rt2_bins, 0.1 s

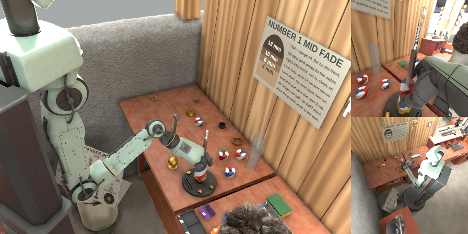R 463 -290 918, 44 -24 -86, -18 -97 18, 37, tips 20 18 149, 19 94 150, 8 53 81, -13 50 73. Base. Camera -323 -575 1836, 68 37 -64, 51 -86 5

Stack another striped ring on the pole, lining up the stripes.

0 128 128 128 128 128 128 172 128 128 128 128 128 128 128 128 130 128 128 129 128 128 128
